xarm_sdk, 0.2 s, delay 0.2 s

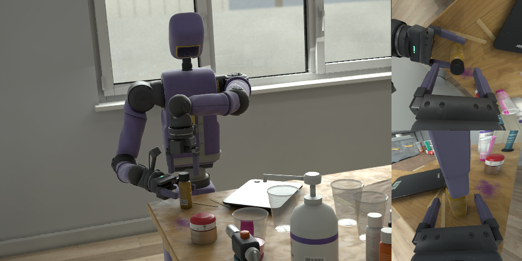R 420 -87 47, 74 66 -13, 66 -75 0, 68. L 426 -80 110, 3 -2 -100, 57 82 0, 68. Camera 1781 -227 504, -97 13 -20, 15 99 -7
right.set_servo_cartesian([420.2, -86.6, 47.1, 179.8, -82.7, 41.8])
right.set_gripper_position(846)
left.set_servo_cartesian([426.0, -80.1, 109.7, -179.9, 2.0, 145.3])
left.set_gripper_position(850)

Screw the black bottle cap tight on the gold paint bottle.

right.set_servo_cartesian([380.6, -120.7, 69.9, 179.6, -82.7, 42.1])
left.set_servo_cartesian([408.5, -69.1, 168.4, -178.4, 13.4, 150.9])
